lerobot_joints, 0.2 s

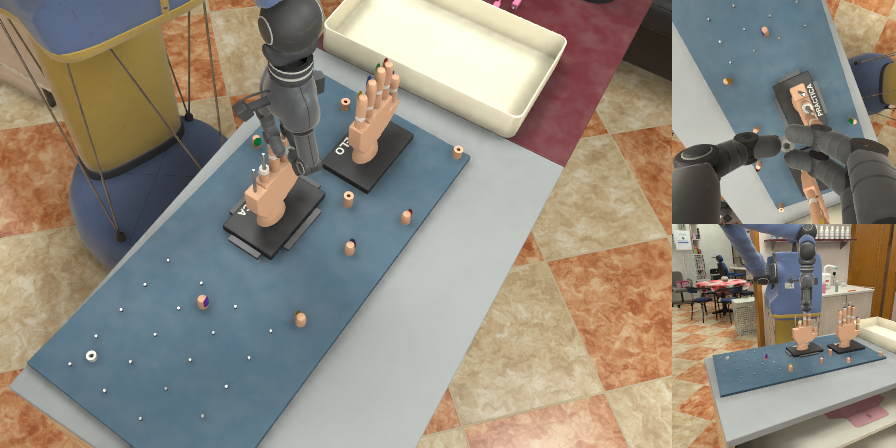R joints 130 20 -116 106 -70 31 3, 713 -30 244, 1 -1 -100, -98 18 -2, 3, tips 0 -15 158, 15 10 160, -15 12 161. Torso joints 613. Camera 1225 -416 1101, -37 36 -85, 63 78 6
{"j1.pos": 129.7, "j2.pos": 20.4, "j3.pos": -116.2, "j4.pos": 106.2, "j5.pos": -69.7, "j6.pos": 31.2, "j7.pos": 3.4, "grip.pos": 2, "thumb_x.pos": 0.0, "thumb_y.pos": -14.5, "thumb_z.pos": 158.2, "index_x.pos": 15.2, "index_y.pos": 10.2, "index_z.pos": 160.0, "middle_x.pos": -15.2, "middle_y.pos": 12.0, "middle_z.pos": 160.5, "t1.pos": 612.6}

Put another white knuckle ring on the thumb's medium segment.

{"j1.pos": 129.4, "j2.pos": 18.5, "j3.pos": -113.6, "j4.pos": 108.6, "j5.pos": -68.9, "j6.pos": 31.3, "j7.pos": 8.6, "grip.pos": 0, "thumb_x.pos": 0.0, "thumb_y.pos": -13.5, "thumb_z.pos": 158.2, "index_x.pos": 15.2, "index_y.pos": 9.8, "index_z.pos": 159.4, "middle_x.pos": -15.2, "middle_y.pos": 9.0, "middle_z.pos": 158.5, "t1.pos": 612.9}
